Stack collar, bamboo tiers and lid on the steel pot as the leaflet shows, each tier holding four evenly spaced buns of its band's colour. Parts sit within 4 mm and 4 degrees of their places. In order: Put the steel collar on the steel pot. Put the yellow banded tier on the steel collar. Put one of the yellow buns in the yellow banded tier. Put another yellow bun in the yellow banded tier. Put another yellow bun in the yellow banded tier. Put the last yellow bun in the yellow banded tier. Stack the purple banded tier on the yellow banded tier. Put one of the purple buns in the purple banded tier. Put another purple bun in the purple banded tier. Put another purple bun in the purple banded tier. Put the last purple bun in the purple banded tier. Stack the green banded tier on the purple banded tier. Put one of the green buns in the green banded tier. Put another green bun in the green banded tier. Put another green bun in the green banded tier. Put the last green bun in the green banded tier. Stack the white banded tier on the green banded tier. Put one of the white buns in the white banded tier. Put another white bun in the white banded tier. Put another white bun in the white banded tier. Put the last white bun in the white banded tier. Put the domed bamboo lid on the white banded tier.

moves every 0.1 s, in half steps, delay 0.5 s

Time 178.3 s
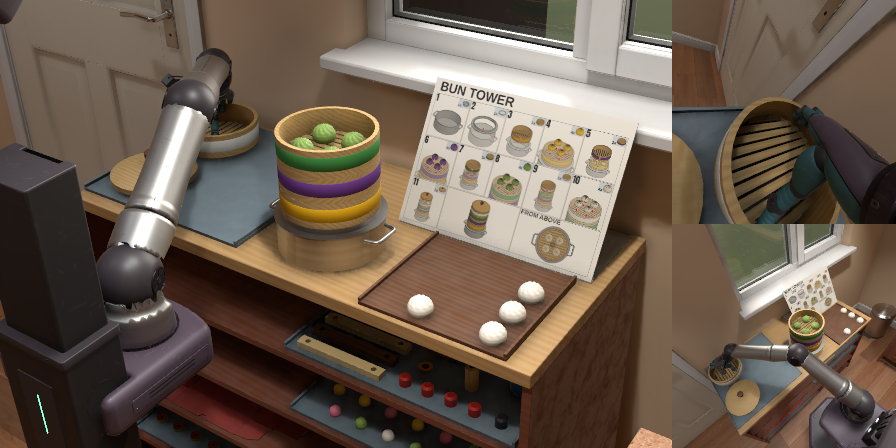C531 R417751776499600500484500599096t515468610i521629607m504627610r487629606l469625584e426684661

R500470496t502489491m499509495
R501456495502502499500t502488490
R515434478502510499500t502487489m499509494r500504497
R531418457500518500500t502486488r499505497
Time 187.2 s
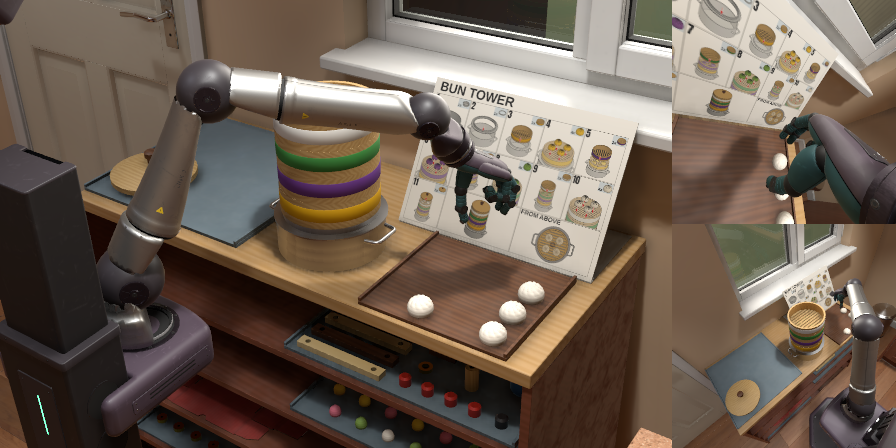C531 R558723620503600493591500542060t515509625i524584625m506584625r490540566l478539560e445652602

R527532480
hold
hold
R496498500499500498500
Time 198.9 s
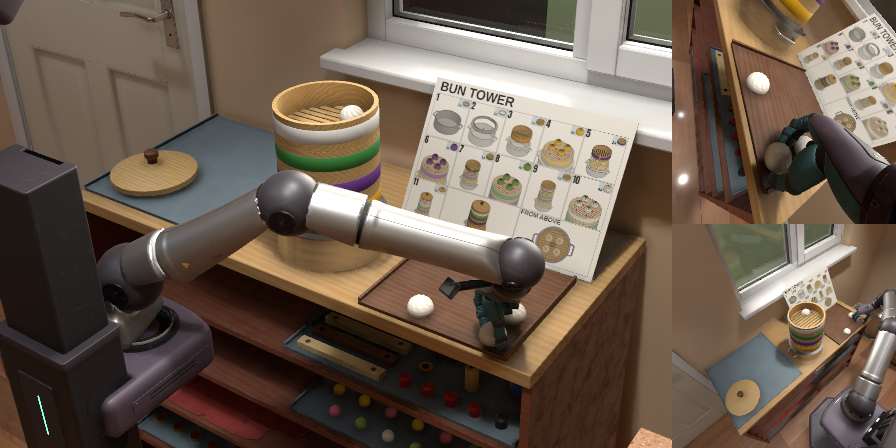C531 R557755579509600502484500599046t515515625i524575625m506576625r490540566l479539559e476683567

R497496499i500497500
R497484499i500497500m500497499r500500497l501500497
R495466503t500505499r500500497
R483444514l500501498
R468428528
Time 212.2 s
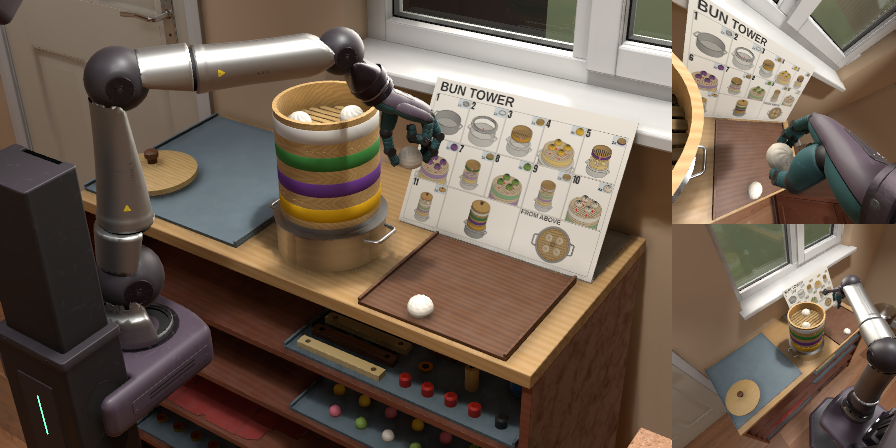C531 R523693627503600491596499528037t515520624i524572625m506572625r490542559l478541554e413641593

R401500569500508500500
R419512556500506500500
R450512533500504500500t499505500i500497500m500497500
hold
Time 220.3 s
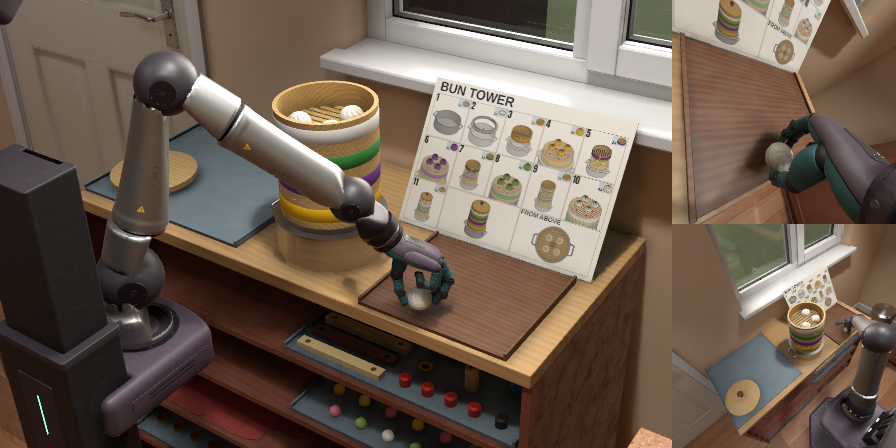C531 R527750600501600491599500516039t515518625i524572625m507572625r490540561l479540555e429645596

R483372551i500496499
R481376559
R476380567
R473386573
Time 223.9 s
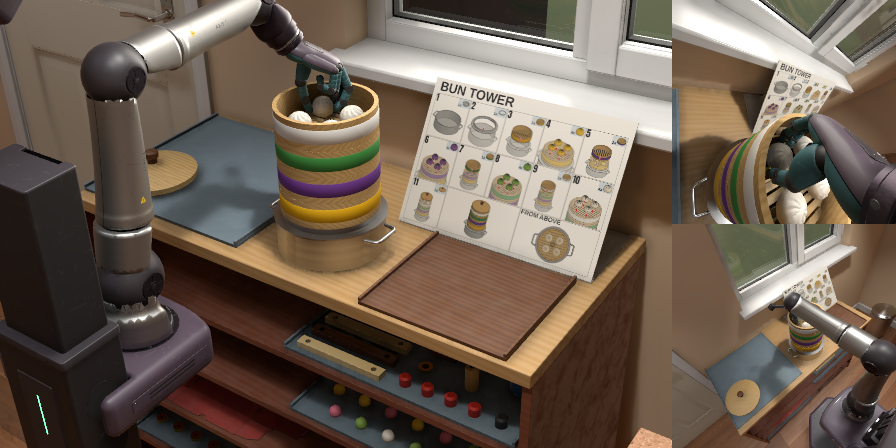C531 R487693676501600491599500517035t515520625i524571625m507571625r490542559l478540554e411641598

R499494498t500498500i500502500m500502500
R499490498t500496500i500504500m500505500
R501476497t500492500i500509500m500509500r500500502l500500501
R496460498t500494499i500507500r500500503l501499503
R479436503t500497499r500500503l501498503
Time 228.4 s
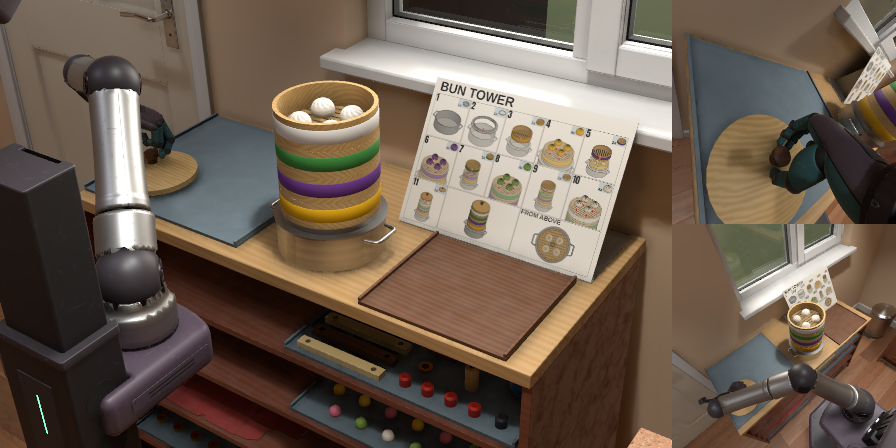C531 R387744736500600500599500516034t515521624i524570625m507570625r490540566l479539559e395667651

R501494497t500507499i499497499m500495499r500500499
R501488497t501514497i499494498m500491497r500500497l501501498
R501474497t501510498i499496499m500494498
R502456496t501511498i499496499m500494498r500500497l501501497
R515438487t501513497i499495499m499493498r500500497
R530424476t501515496i499493498m499492497l500500498
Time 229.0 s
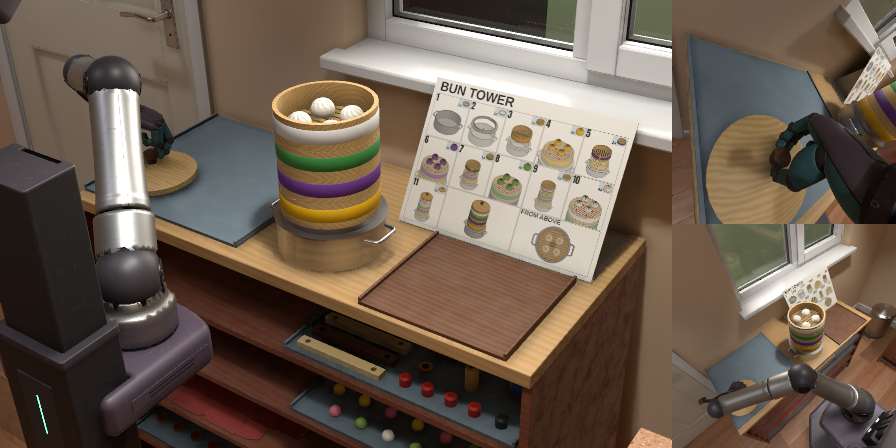C531 R387744736500600500599500516028t515523624i524565626m507568625r490540566l479539559e395667651

R549412465t501517495i499492497m499491496r500500497l500500498
R561406458t501519495i499491497m500490496l500500498
R569402451t501519494r500501497l500501498
R574400448m500490496l500501498e537452432
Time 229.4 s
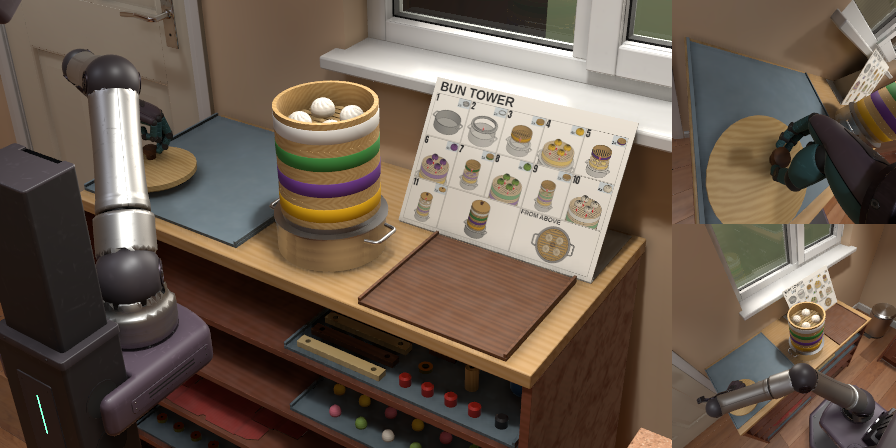C531 R387740736500600500599500516025t515525624i524565625m507566625r490541562l479540556e395666650

R575398445r500501498l500501498e536456431
R579396445
R580394442r499501498l500501499
R583394443
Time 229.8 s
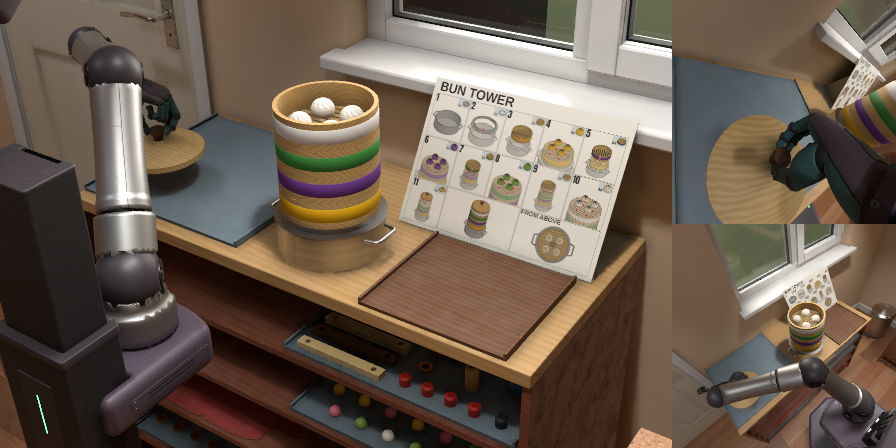C531 R395725730500600500599500516024t515525624i524564625m506566625r490540559l479540554e399659643

R582394441
R583396440
R583396440
R585396439
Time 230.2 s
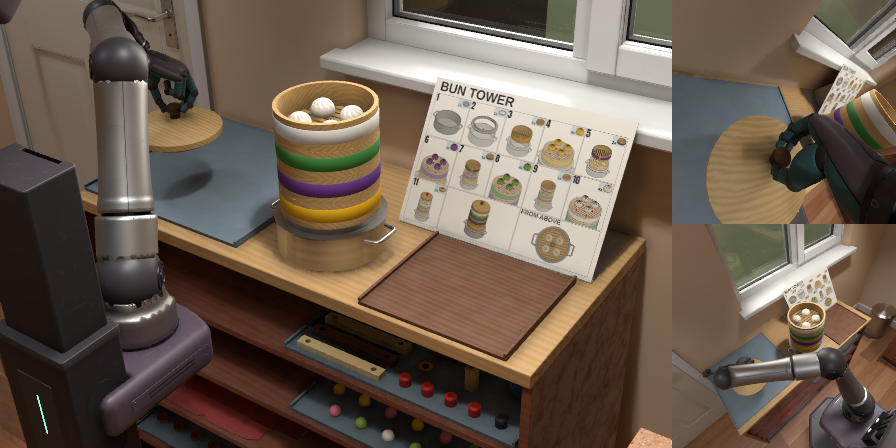C531 R408708722500600500599500516024t515526624i524564625m506566625r490541557l478541552e405651631

R587400438
R589404437
R592410435
R597418432
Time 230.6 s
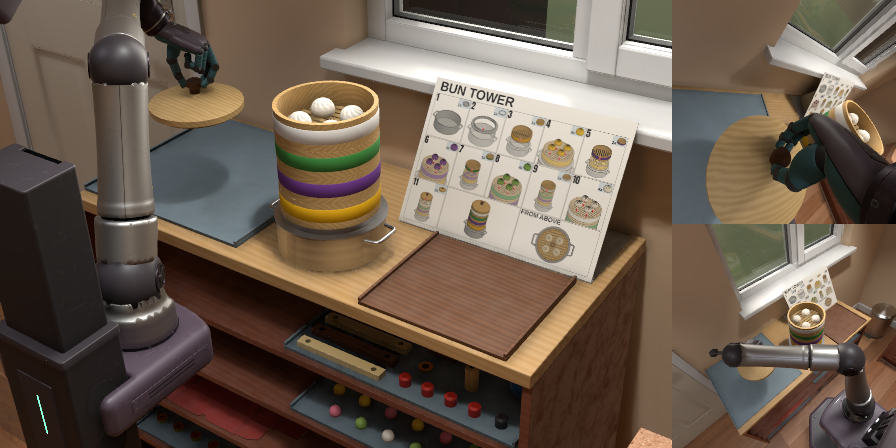C531 R422691712500600500599500516024t515526624i524564625m506566625r490542556l478542551e408646619

R601434428
R606450423
R610468418
R613482416
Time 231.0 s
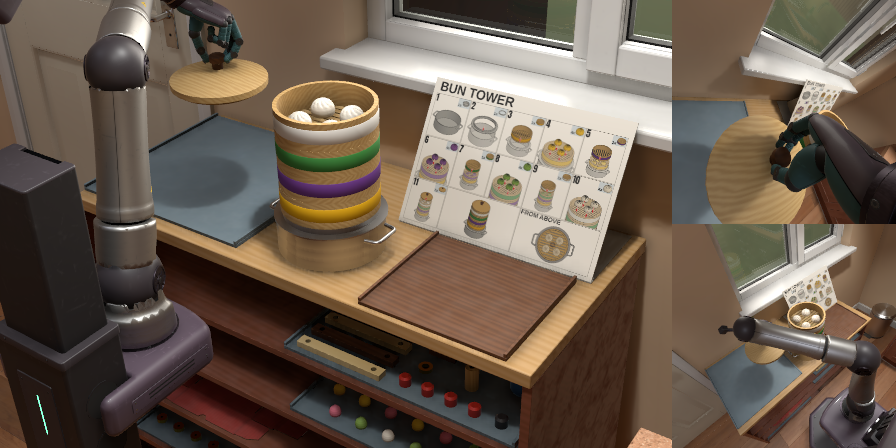C531 R435676704500600500599500516024t515526624i524564625m506566625r490542556l478542551e410643609

R614494414
R611500416
R604506417
R597508421
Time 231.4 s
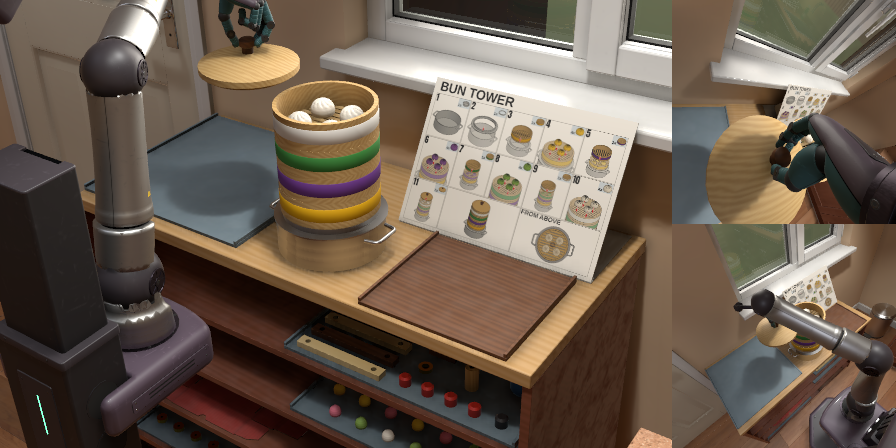C531 R454664690500600500599500516024t515526624i524564625m506566625r490542556l478542551e410642602

R583512427
R564510435
R540506456
hold
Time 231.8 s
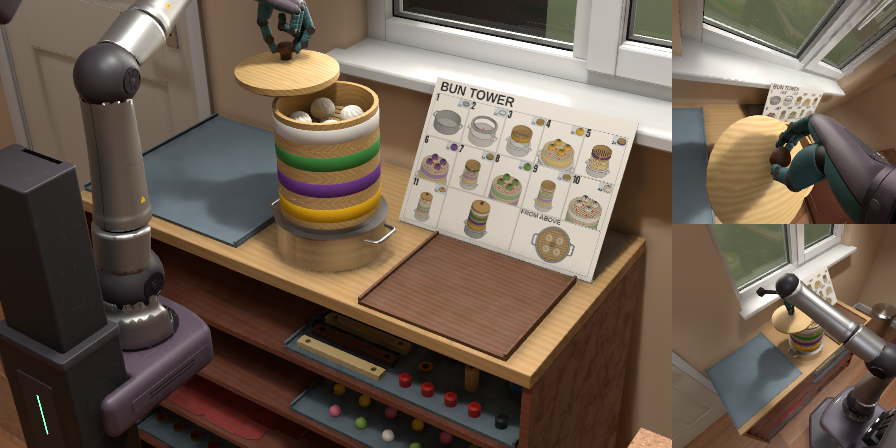C531 R473663677500600500599500516024t515526624i524564625m506566625r490542556l478542551e409641596

R505500493
hold
hold
R499508498502498499500
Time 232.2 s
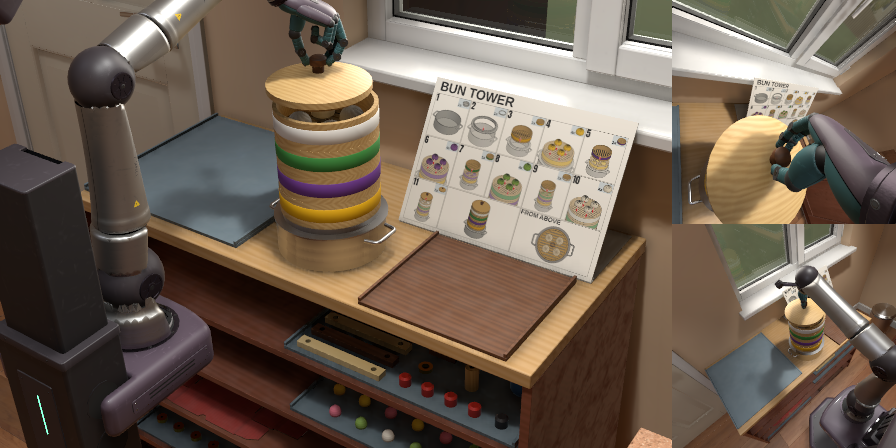C531 R486665666500600500599500516024t515526624i524564625m506566625r490542556l478542551e407641592

R498518501501494497500
R500524500
R500524500
R499520498
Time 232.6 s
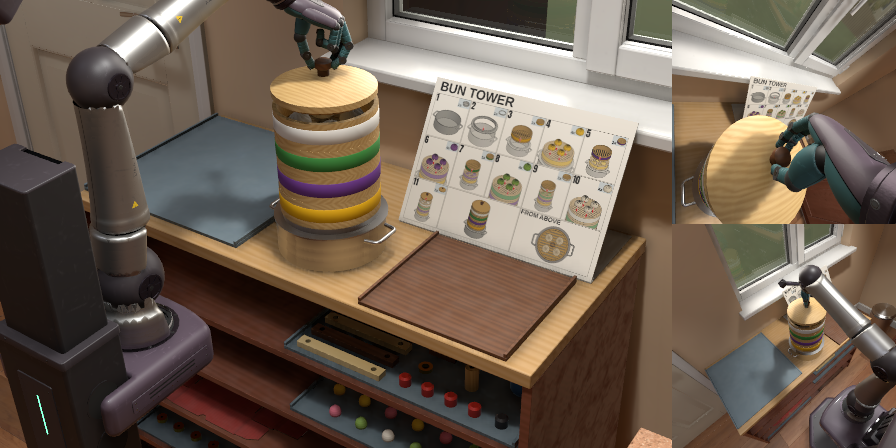C531 R488665663500600500599500516024t515526624i524564625m506566625r490542556l478542551e407641592

R499514498
hold
hold
hold
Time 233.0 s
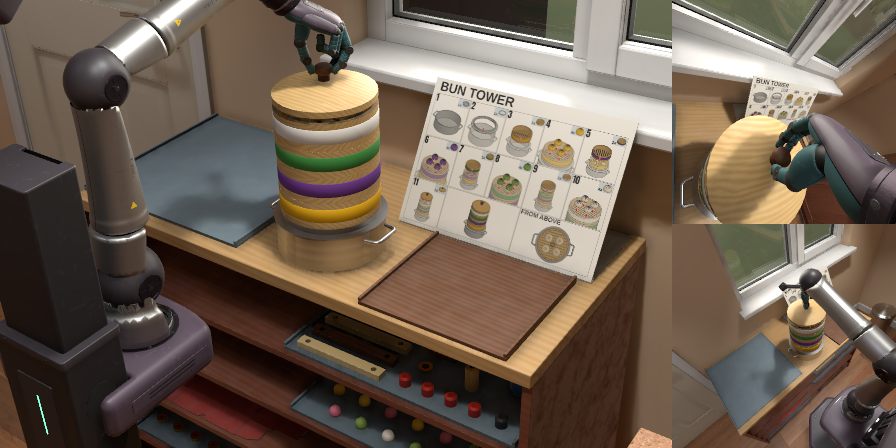C531 R488668664501600500598499518024t515526624i524564625m506566625r490542556l478542551e406641591

Rt500510498i499496499m500495498
R501498497t500499500i500499500m500499500
R501496497t500498500i500502500m500502500
R501492497t500496500i500504500m500504500
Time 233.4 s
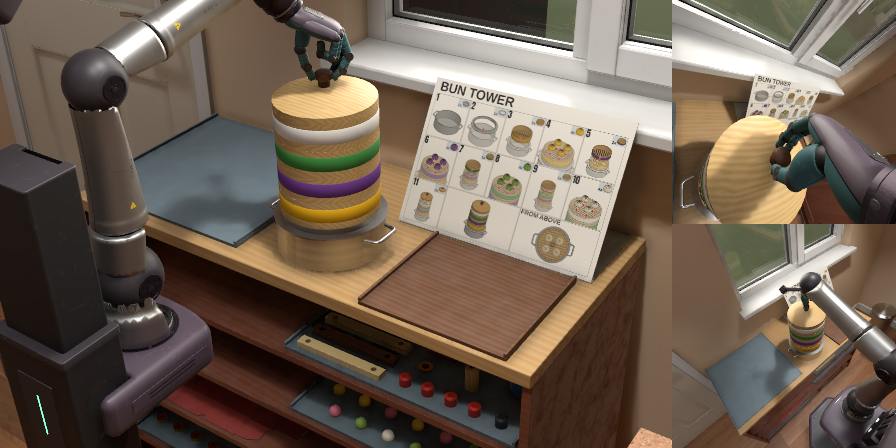C531 R488671664501600500598499518025t515525624i524564625m506566625r490542556l478542551e405641590

R499480498t500491500i500513500m500512500r500499502l500499501
R496468500t500477500i500524500m500523500r501497503l500500503
R475462510t500478500i500525500m500523500r500499506l500499504
R450462522t500485500r500499504
R415470528r500500503l501498505
R387478528r500500502l501498503
R368486523r500500502l501499503
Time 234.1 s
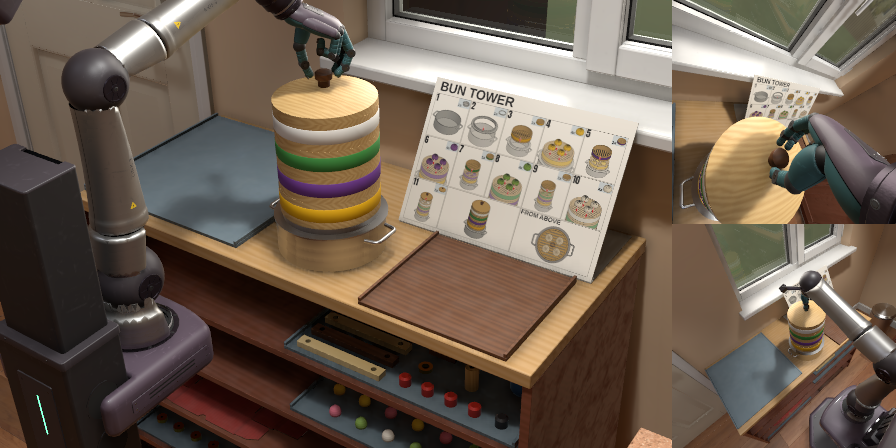C531 R488670664501600500598499518035t515521624i524569625m506571625r490542556l478542551e406641590

R365492518r500500502
R380496512r500500502l500500501
R402500506501500502500r500500502l500500501
R439500503
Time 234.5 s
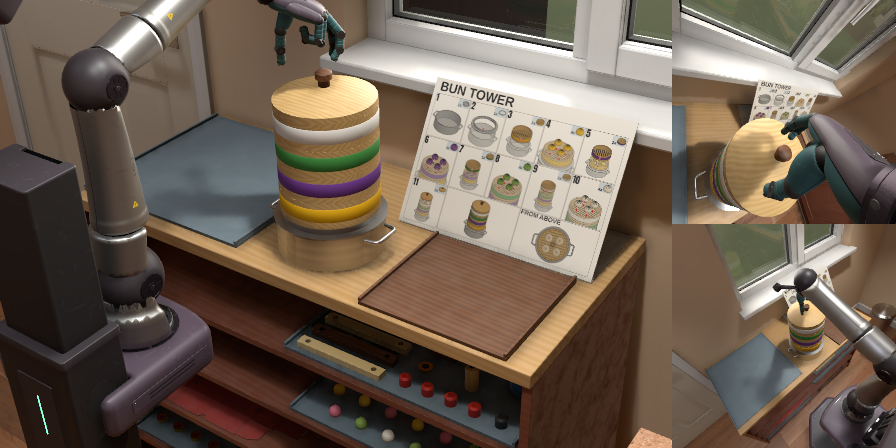C531 R481664667501600500598499518079t515499624i524594625m506594625r490540562l478540556e406641590

R469500499
hold
hold
hold
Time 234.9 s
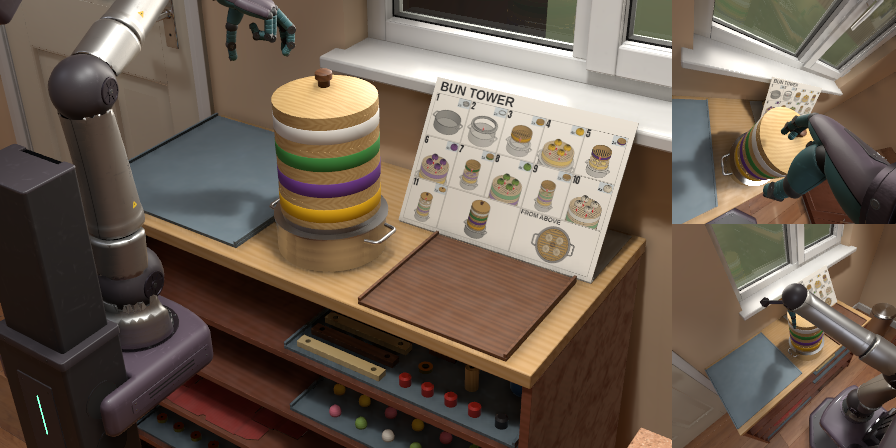C531 R457662671502600500598498518080t515499624i524594625m506594625r490540565l478539559e402641585

hold
hold
hold
hold
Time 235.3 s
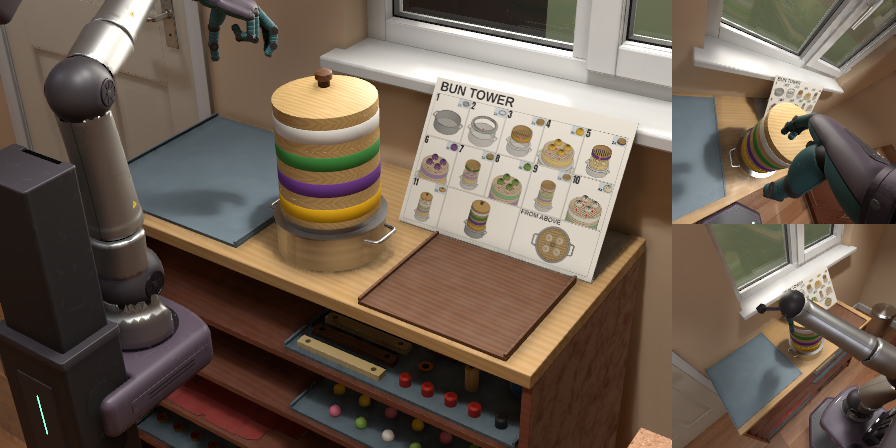C531 R451662671501600500598499518080t515499624i524594625m506594625r490540566l478539560e402641583

hold
hold
hold
hold
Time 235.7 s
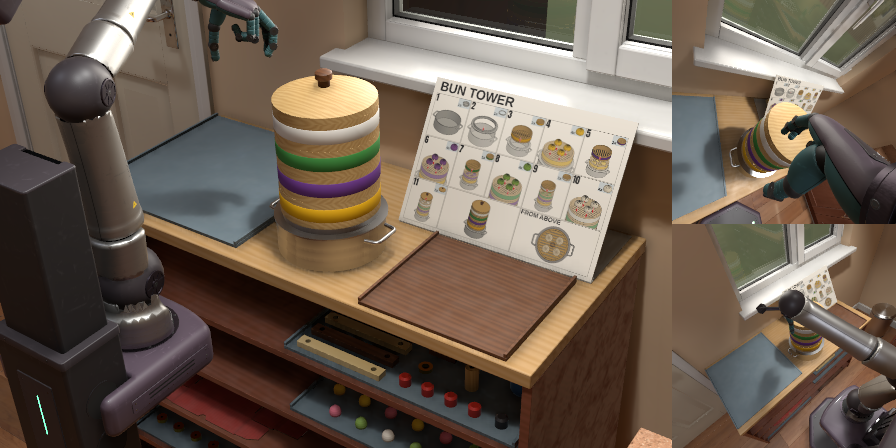C531 R451662671501600500598499518080t515499624i524594625m506594625r490540566l478539560e402641583

hold
hold
hold
hold
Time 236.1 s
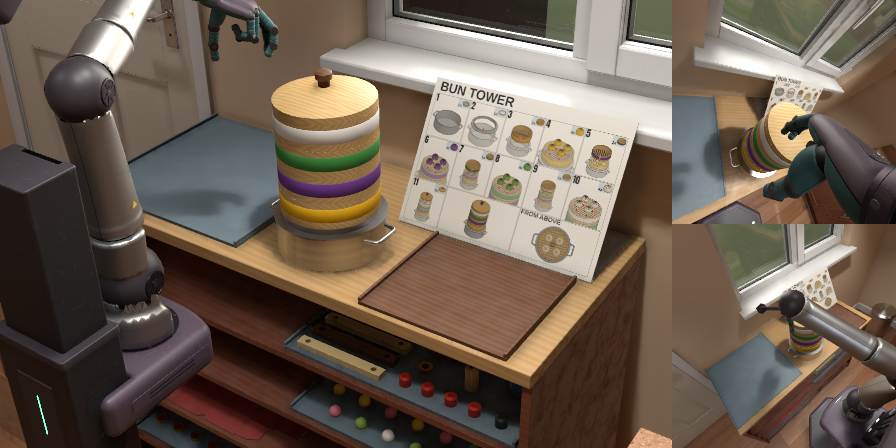C531 R451662671501600500598499518080t515499624i524594625m506594625r490540566l478539560e402641583

done
